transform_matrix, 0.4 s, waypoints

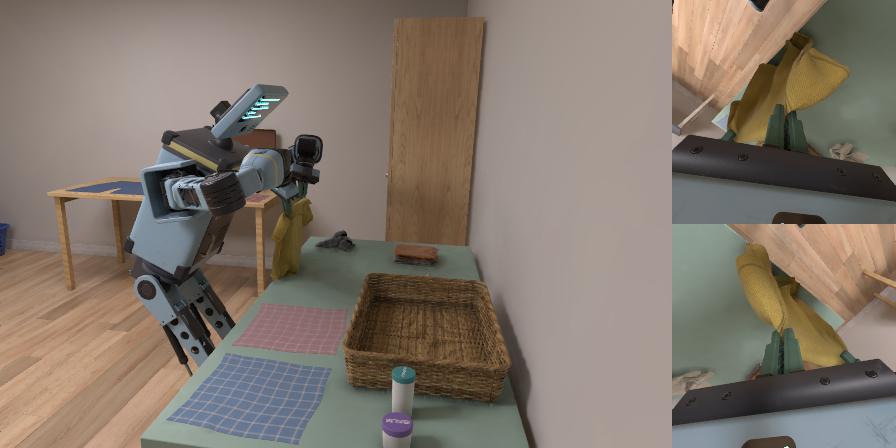R 361 -84 251, 2 47 -88, -75 59 29, 3. L 364 105 253, 0 -48 -88, 83 48 -26, 3. Base. Camera 785 -1638 622, -16 95 -25, 99 17 1
right matrix: -0.658 -0.753 0.024 0.361 -0.657 0.588 0.472 -0.084 -0.370 0.295 -0.881 0.251; gripper: 0.003
left matrix: -0.551 0.834 0.005 0.364 0.730 0.485 -0.482 0.105 -0.404 -0.262 -0.876 0.253; gripper: 0.003
base: 0.000 0.000 0.000

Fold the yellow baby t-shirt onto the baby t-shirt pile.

right matrix: -0.658 -0.753 0.023 0.406 -0.657 0.588 0.472 -0.085 -0.369 0.295 -0.882 0.202; gripper: 0.000
left matrix: -0.552 0.834 0.004 0.409 0.730 0.486 -0.481 0.103 -0.403 -0.263 -0.877 0.203; gripper: 0.000
